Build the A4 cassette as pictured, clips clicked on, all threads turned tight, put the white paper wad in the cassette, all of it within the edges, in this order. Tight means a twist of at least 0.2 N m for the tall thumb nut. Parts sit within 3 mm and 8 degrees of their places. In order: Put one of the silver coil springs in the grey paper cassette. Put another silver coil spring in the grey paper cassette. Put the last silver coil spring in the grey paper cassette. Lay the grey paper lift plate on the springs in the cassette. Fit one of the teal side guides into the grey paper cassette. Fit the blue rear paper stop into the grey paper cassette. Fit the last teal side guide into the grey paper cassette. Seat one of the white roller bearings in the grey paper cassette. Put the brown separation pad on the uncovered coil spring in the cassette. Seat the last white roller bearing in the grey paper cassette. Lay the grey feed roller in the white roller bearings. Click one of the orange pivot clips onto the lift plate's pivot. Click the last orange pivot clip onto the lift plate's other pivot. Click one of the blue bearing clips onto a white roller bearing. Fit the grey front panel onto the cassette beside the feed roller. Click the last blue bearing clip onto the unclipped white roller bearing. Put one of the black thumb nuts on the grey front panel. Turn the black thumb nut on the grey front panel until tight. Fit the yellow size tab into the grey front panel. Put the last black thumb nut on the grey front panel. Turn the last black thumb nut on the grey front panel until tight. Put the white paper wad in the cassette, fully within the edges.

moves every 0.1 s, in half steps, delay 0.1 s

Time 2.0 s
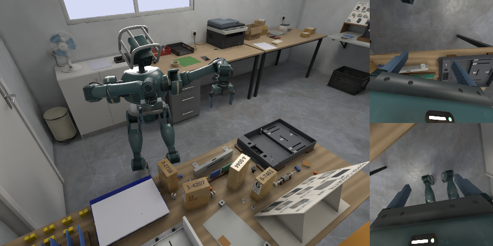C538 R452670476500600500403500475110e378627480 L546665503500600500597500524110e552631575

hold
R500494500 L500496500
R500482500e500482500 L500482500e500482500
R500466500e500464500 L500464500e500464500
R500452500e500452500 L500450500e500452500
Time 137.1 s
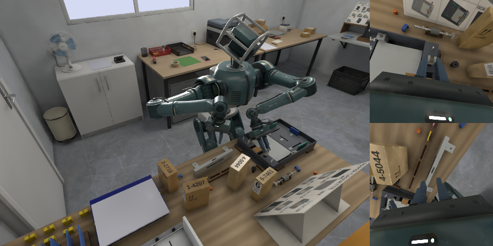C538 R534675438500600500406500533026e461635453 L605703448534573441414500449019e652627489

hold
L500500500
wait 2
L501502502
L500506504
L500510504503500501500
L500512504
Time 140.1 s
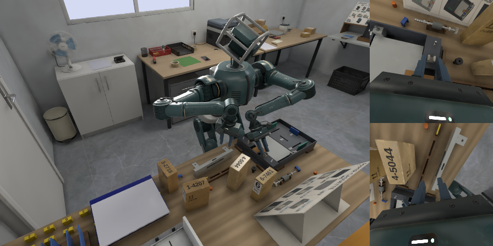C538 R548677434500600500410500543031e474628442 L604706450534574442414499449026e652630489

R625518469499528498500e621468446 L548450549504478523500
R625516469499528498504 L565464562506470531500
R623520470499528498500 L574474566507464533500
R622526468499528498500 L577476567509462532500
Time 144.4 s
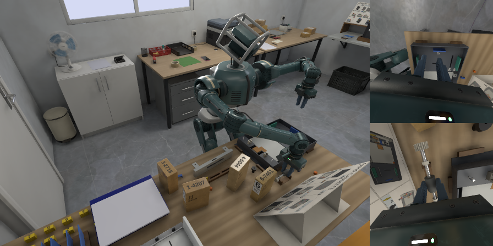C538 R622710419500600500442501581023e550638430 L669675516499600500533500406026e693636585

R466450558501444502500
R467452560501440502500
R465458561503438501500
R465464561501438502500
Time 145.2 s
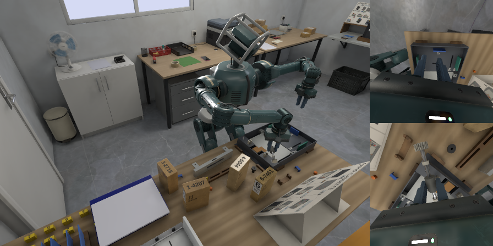C538 R607694443500600500400500509023e536627427 L669675516499600500533500406026e693636585

R462496563501438502500e484488500
R463502562501440502500 L500500500
R468518557501444502500
R474534547500454500500
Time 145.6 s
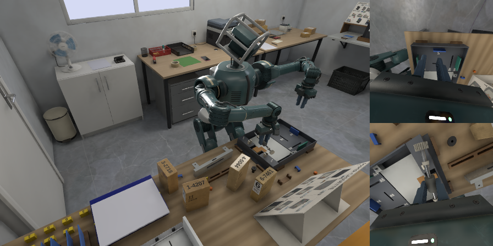C538 R600694456500600500407500464023e532625426 L669675516499600500533500406026e693636585

R485544527500472500500
R494542510
R500528500
R500512500
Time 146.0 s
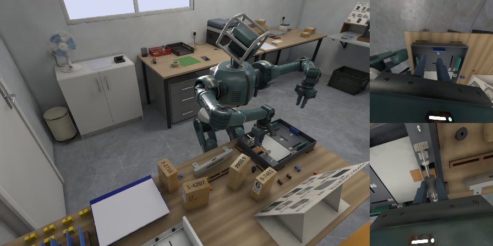C538 R597702461500600500414500449023e533630426 L669675516499600500533500406026e693636585

hold
R500500500
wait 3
R503502501
R504506500
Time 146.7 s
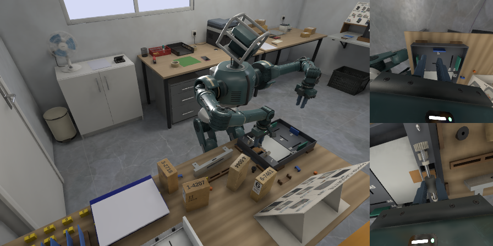C538 R597703461500600500414500449023e533631426 L669675516499600500533500406026e693636585

R505508502
R504510500499500498500
R502510499
R500512500
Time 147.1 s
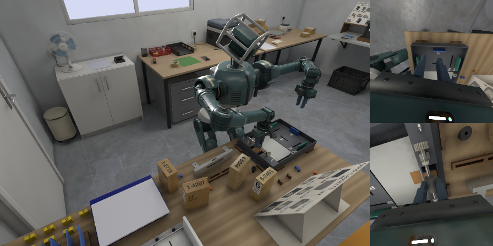C538 R598705461501600499414500449023e534632426 L669675516499600500533500406026e693636585

R500512500
R500512500
R500512500
R500512500
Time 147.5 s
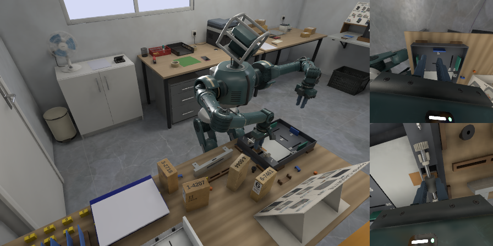C538 R598708461501600499414500449023e534633425 L669675516499600500533500406026e693636585

R500510500
R500510500
R500510500
R500508500
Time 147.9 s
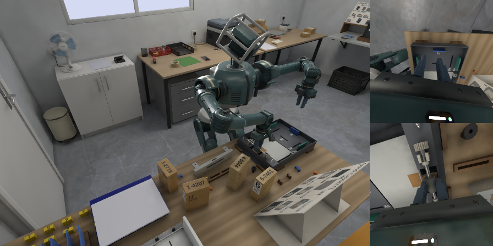C538 R598710461501600499414500449023e535634425 L669675516499600500533500406026e693636585

R500500500
hold
hold
hold
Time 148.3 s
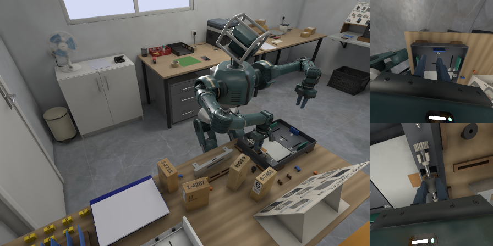C538 R598710461501600499414500449023e535634425 L669675516499600500533500406026e693636585

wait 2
R500500500500500500510 L499508482500494500500
R500498500500500500507 L498516460500486500500
R502482499 L497528429501478502500
R497462499 L497536405500470500500
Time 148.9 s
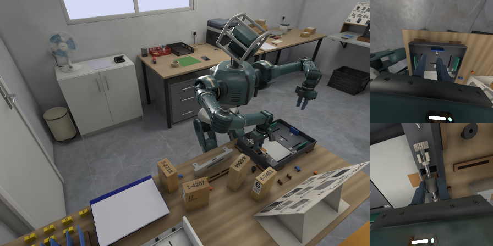C538 R598710461501600499414500449030e535634425 L669677512499600500537500407026e695635582

R480442493500506500500 L498542389500466500500
R457432485500516500500 L497542385497464499500
R431438475500528500500 L496542383497462499500e499488391
R406452468503536501500 L497544385497462499500
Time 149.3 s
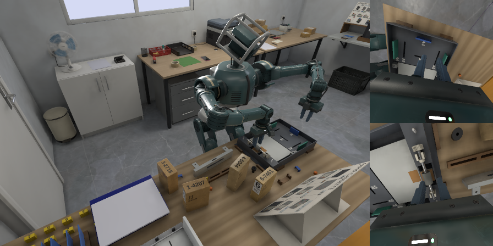C538 R594699460501600499411500454030e528629425 L669685491499600500557501418026e698632560

R394462463503540501500 L497542385499464498500
R393462464501542502500 L496544383500464500500
R393462464501542502500e367494540 L496544383497462499500
R393460464501542502500 L498544382497462499500
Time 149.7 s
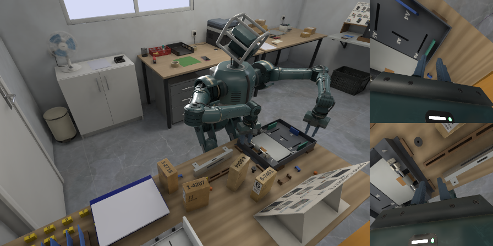C538 R573690452501600500402501480030e502626428 L668694467499600501577501436026e694633537

R393460464501542502500 L497542385497462499500
R393462461501542502500 L497544385497462499500e442520400
R396464462501542502500 L498544389497464499500
R401464466499538503500 L499544395499468498500
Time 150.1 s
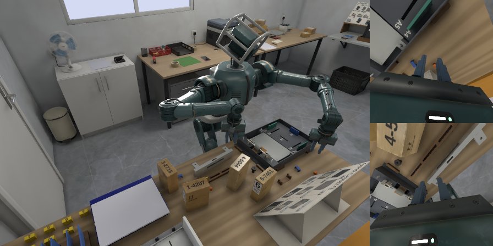C538 R551681444501600500400501510030e475629440 L667703443499600500591501459026e685638515

R421472473499530503500 L499544429500478500500
R448482481501522502500 L499542466497488499500
R474490490 L502528487
L502514495
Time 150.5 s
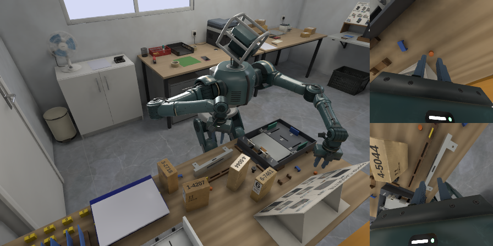C538 R535676439501600500405501532030e462635452 L667712428500600500597500475026e673644501

hold
L502502499500500500500
hold
L500500500
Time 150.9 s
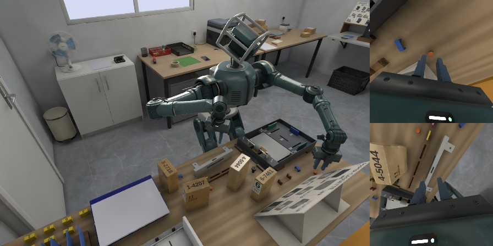C538 R533675438500600500406500533030e461636453 L667714427500600499597500475026e672645501

hold
hold
L498512501
L497526502
L497536502
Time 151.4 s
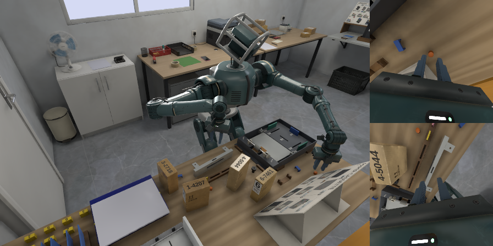C538 R533675438500600500406500533030e461636453 L667716427500600500597500476026e672646501

L498536501
L498534501
L500528500
L500516500
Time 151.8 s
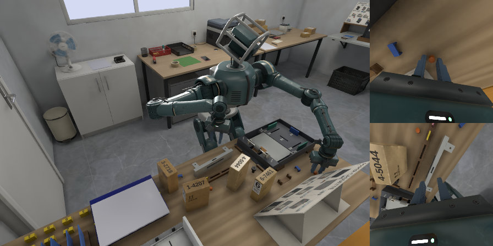C538 R533675438500600500406500533030e461636453 L667723427500600500597500476026e671650500

hold
hold
L500500500500500500474
hold
hold
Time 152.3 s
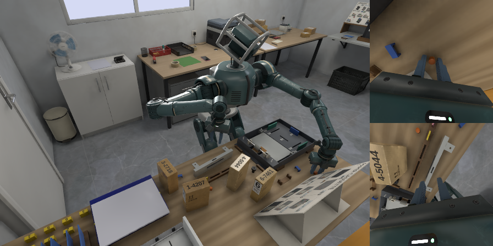C538 R534675438500600500406500533030e461636453 L667724427500600500597500475021e671651500

hold
hold
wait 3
L500480500
L497460504500498500500
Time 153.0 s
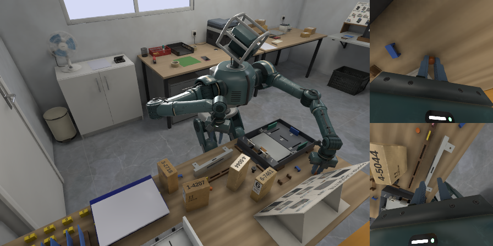C538 R533675438500600500406500533030e461636453 L667724427500600500597500475015e671651500

L489444518500486500500e526460522
L476444534500472500500e535452531
L465454552500456500500
L457468563500448500500
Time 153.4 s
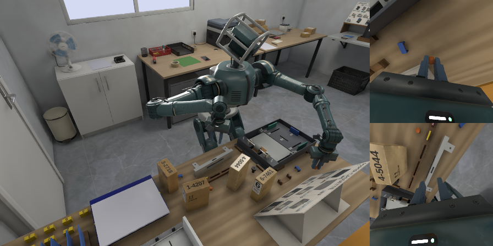C538 R534675438500600501406500533030e461635453 L664714431500600499599500485015e675644504

L454476569501444502500
L452478570501444502500
L455478567501444502500
L459482562500448500500e518476529
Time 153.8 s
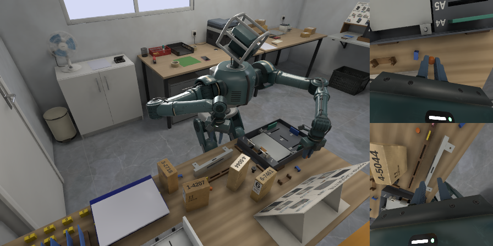C538 R534675438500600501406500533030e461636453 L655709444500600499597500523015e683639513

L470496544500462500500e510484517
Re500498500 L481510527501478502500e506500510
L491512512501490502500
hold
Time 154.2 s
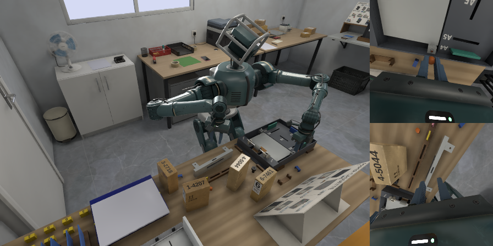C538 R533675438500600501406500533030e461636453 L648707454500600499587500550015e686636517

L499504503
hold
hold
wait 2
L496506505501500502500
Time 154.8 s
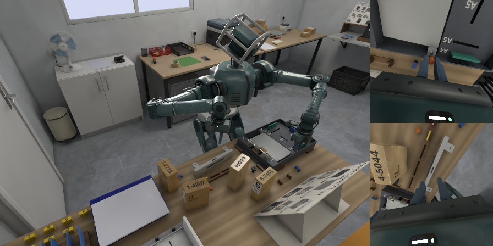C538 R533675438500600500406500533030e461636453 L648708455500600499586500551015e686636518

L494512510
L494516510501500502500
L496516505
L498516501503500501500
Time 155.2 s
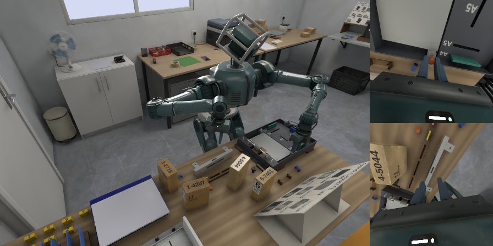C538 R533675438500600500406500533030e461636453 L647710456499600500586501551015e687638518

L500512500
L500508500500500500500
hold
hold
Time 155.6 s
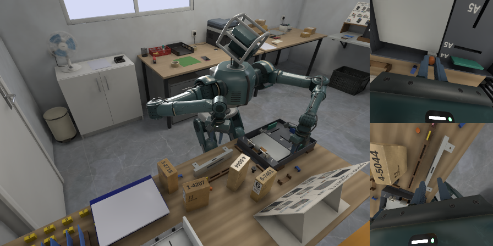C538 R533675438500600500406500533030e461636453 L646713457499600501586501551015e686639517

hold
L500502500
L500506500
L500510500
L500512500
L500516500
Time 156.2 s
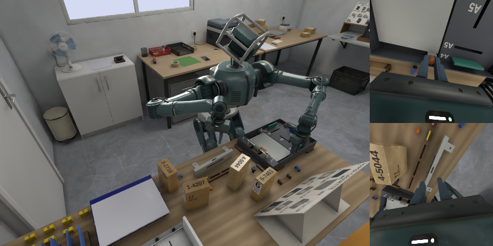C538 R533675438500600500406500533030e461636453 L646713457499600501586501551015e686639517

L500520500
L500526500
L500528500
L502502499
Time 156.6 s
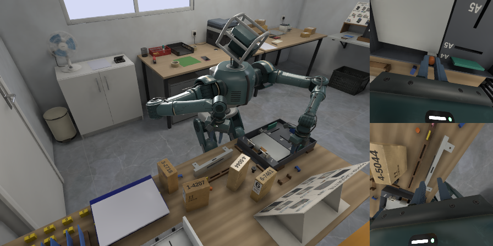C538 R533675439500600500406500533030e461635453 L646714457499600500586500551015e686640517

hold
hold
hold
hold
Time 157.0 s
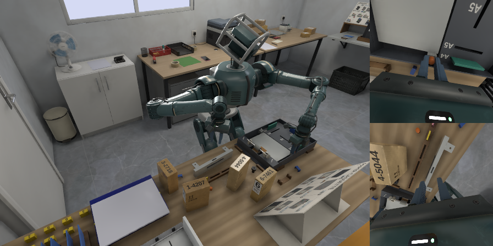C538 R533675438500600500406500533030e461636453 L646714457499600501586501551015e686640518

hold
L500498500
L500496500
hold
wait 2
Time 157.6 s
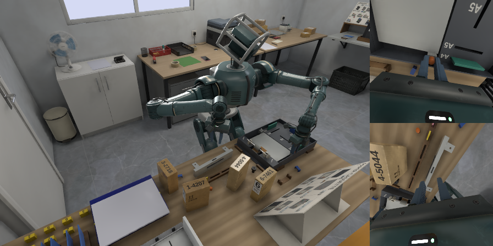C538 R534675438500600501406500533030e461636453 L646714457499600501586501551015e686640518

L500500500
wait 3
R499508494499512498500 L500500500500500500510
R498514488499526498500 L500496500500500500507
R495524478496544497500 L500480500
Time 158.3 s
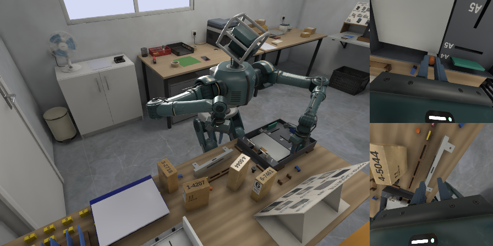C538 R534675438501600500407501536030e461636453 L646714457498600500586501551015e686640518

R492532470494560494500 L502462503
R490536466493568492500 L510440522499496498500
R488538466493572492500 L516426546499494498500
R490538466493574492500 L531428579500490500500
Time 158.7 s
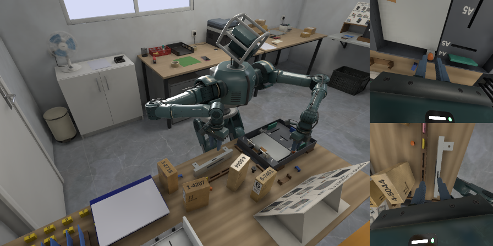C538 R532682432504600497428505569030e459639456 L647706458499600500586501552022e688637520

R489538465494574490500 L540440604502486499500e541472606
R491536464494572490500 L546446619502484499500e537478624
R489538465495572487500 L547446621502484499500e529484633
R489538465497572486500 L547446621500484500500e516492640
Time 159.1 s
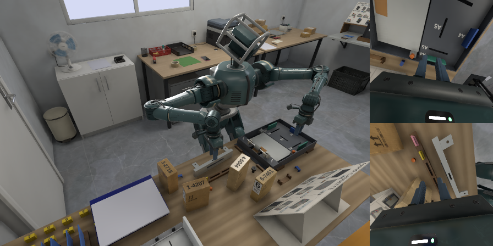C538 R530690424507599490473512596030e457641459 L655692478500600499581501559022e695631541

R489538465497574486500 L547446621502484499500e506504641
R489538465498574485500 L544448620503484501500
R489536465497572483500 L542452612503486501500
R489536465498572480500 L533462587502490499500
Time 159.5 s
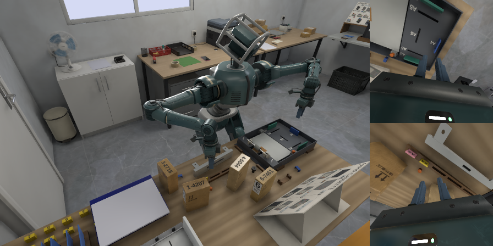C538 R528698417510598484526513596030e455642461 L664681502500600499573501568022e697631570

R489538465498572480500 L523474561502492499500
R489542465501570481500 L510488531
R490544466501564481500 L504496511
R492544477501546486500
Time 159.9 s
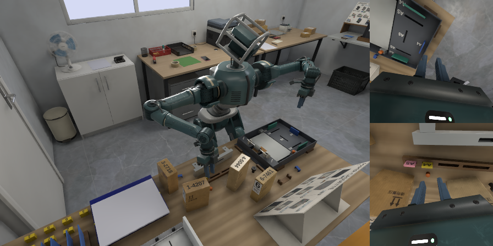C538 R526706410514596477571506570030e455643462 L669675516500600499569501572022e693636586

R496538489500524491500
R500526496500510496500
R499512498
hold
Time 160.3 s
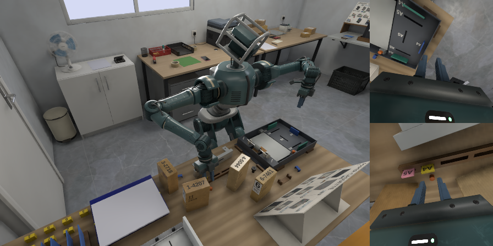C538 R525714406515595475586500552030e455643461 L669675516500600499569500572022e693636585

R500500500
hold
hold
hold
R508516493
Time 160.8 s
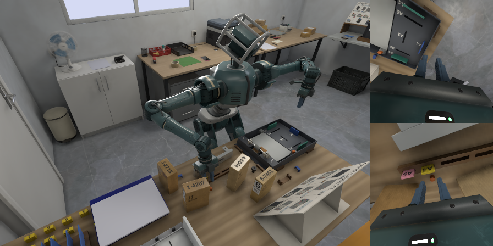C538 R525714406516595475586500552030e455643461 L669675516500600500569500572022e693636585

R515532485497500499500
R514542483
R508538489
R503522494
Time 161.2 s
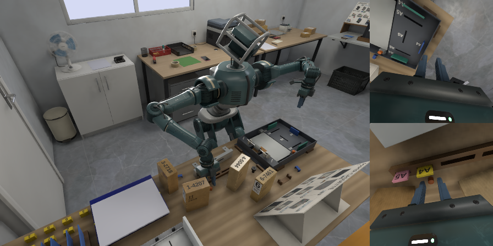C538 R527721403516595474586500552030e459643456 L669675516500600500569500572022e693636585

R501508497
hold
R500500500500500500470
hold
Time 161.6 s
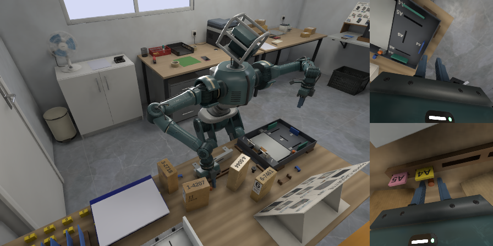C538 R527723403516595473586500552029e459643455 L669675516500600500569500572022e693636585

hold
hold
hold
hold
R503482505501496502500
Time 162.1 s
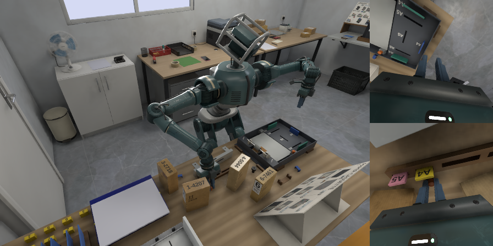C538 R527722403516595473586500552015e459643455 L669675516500600500569500572022e693636585

R511462512500490504500
R527450528500476509500
R542450547501460513500
R554452559503450517500
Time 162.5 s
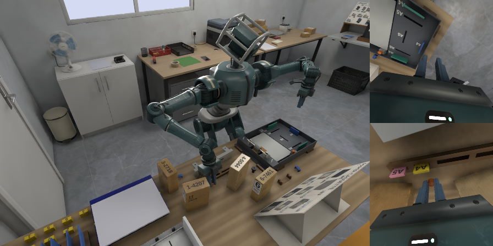C538 R530716406515596475581503559015e459643456 L669675516500600500569500572022e693636585

R556454563503446517500
R556456563503446517500
R557456562504444516500
R558458564506444515500
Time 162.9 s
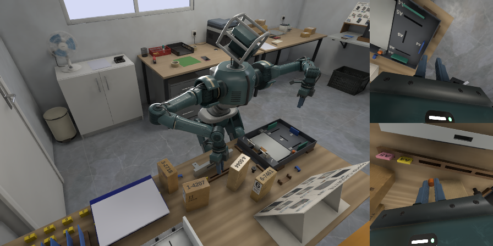C538 R541706419512597481553511584015e463641450 L669675516500600500569500572022e693636585

R559462565505444513500e552470453
R558468566505444513500e560470451
R558476566507442512500e567472451
R559484565509442511500
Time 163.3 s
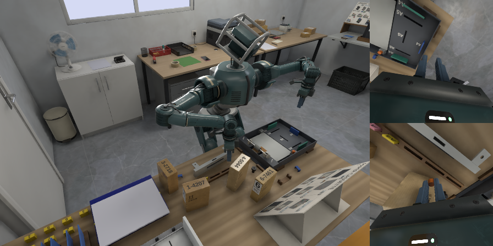C538 R553698432507599487514511598015e474636440 L669675516500600500569500572022e693636585

R559488565508440509500
R560492567508442509500
R559498568509442509500
R560500567511440508500
